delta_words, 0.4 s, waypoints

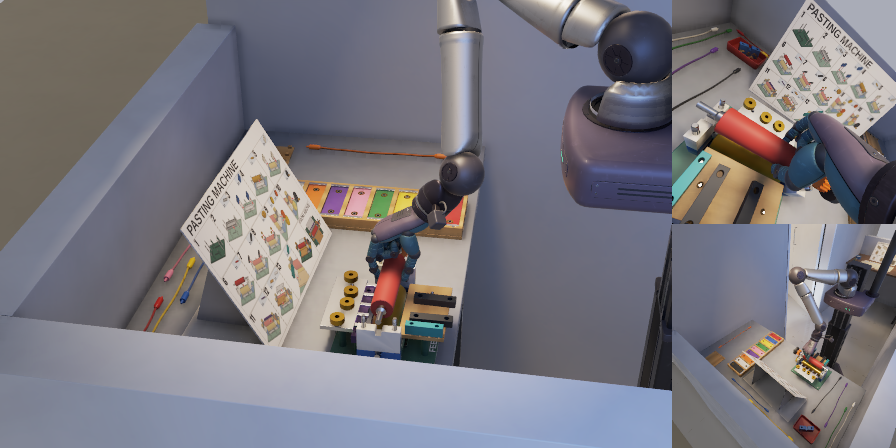R 73 1032 1425, -2 100 -6, -98 -1 21, 19, tips 15 25 124, 15 72 125, 6 45 62, -10 43 56, -22 42 51. Base. Camera 1156, -1 54 84, 100 3 0

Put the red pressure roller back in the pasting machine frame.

R down 2 away 1 tipaway 0 close 15t505542481i509453476m500500500r500500500l500500500 B500500500
